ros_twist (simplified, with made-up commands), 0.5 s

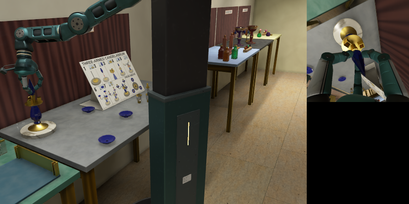R 429 443 222, 26 -9 -96, 84 -47 27, 23, tips 0 -22 150, 16 9 151, -17 10 149. Base. Camera -878 635 587, 78 -52 -35, -56 -83 -2

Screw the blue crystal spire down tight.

twist: {linear: {x: 0.000, y: 0.001, z: 0.000}, angular: {x: 0.01, y: 0.02, z: -0.38}}
gripper: {position: 0.008}
thumb: {thumb_x: 0.000, thumb_y: 0.000, thumb_z: 0.000}
index: {index_x: 0.000, index_y: 0.000, index_z: 0.000}
middle: {middle_x: 0.000, middle_y: 0.000, middle_z: 0.000}
cmd_vel: {linear: {x: 0.000, y: 0.000}, angular: {z: 0.000}}
